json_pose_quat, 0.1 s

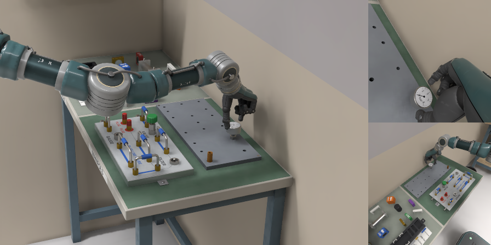R 754 -204 58, -1 0 -100, 88 48 -1, 33, tips 15 13 124, 15 80 126, 7 43 74, -10 41 66, -21 39 59. Base. Camera 8 -1581 840, 35 82 -45, 92 -38 2
{"arm": {"position": [0.754, -0.204, 0.058], "rotation": [0.004, -0.510, -0.860, 0.005], "gripper": 0.033, "thumb": [0.015, 0.013, 0.124], "index": [0.015, 0.080, 0.126], "middle": [0.007, 0.043, 0.074], "ring": [-0.010, 0.041, 0.066], "little": [-0.021, 0.039, 0.059]}, "base": [0.000, 0.000, 0.000]}

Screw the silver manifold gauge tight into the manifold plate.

{"arm": {"position": [0.754, -0.204, 0.043], "gripper": 0.028, "thumb": [0.015, 0.017, 0.125], "index": [0.015, 0.076, 0.126], "middle": [0.007, 0.044, 0.073], "ring": [-0.010, 0.041, 0.065]}}
